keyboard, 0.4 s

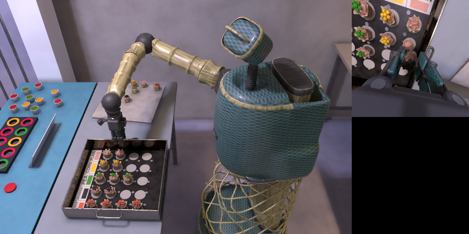R -342 1133 1168, 0 100 0, 10 0 100, 34. Base. Camera 1261, -3 65 76, 100 5 0

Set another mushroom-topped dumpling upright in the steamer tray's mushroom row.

> d15 s96 q1 x1
